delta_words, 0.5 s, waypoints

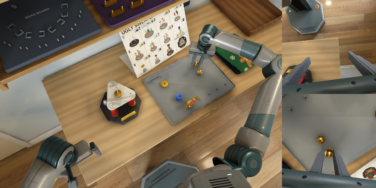R 312 1013 663, 0 100 0, -97 0 23, 27. L -232 813 88, 0 100 0, -84 0 -55, 128. Base. Camera 1054, -1 91 42, 100 1 0

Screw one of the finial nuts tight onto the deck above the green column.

R left 31 up 108 near 13 ccw 9 close 27 L right 0 tipaway 0 B500500500
